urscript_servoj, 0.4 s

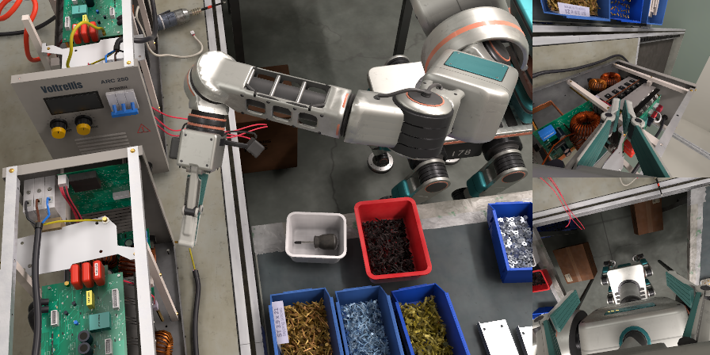R joints 170 5 -85 68 -104 155 -168, 449 -9 439, -8 0 -100, 0 -100 0, 144. L joints -21 133 56 80 -154 116 147, 752 613 281, 28 73 -62, 14 60 78, 7. Torso joints 108. Camera 649 1130 1223, -4 -55 -84, -99 12 -4
servoj([2.9607, 0.0920, -1.4876, 1.1797, -1.8092, 2.6991, -2.9397]) # right
rq_move(0) # right
servoj([-0.3722, 2.3221, 0.9726, 1.3887, -2.6964, 2.0254, 2.5580]) # left
rq_move(243) # left
set_torso([0.108])

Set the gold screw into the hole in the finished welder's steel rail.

servoj([2.9638, 0.0902, -1.4883, 1.1788, -1.8104, 2.6990, -2.9395]) # right
servoj([-0.3775, 2.4725, 0.9489, 1.1086, -2.7086, 2.0223, 2.5562]) # left
rq_move(254) # left
